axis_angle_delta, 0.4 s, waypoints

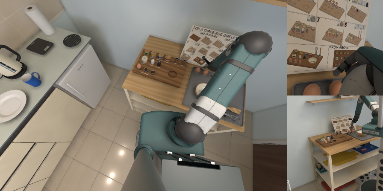R 623 -282 976, 30 21 -93, 57 -82 0, 34, tips 15 13 124, 15 81 125, 6 43 74. Base. Camera -2 178 1727, 39 4 -92, 10 -100 0

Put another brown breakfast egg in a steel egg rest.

position: -0.1 -4.8 -2.0; rotation: 0.07 -0.07 -1.00 4.1; gripper: 3.5; thumb: 0.0 0.0 0.0; index: 0.0 0.1 0.0; middle: 0.0 0.0 0.0
base: 0.0 0.0 0.0
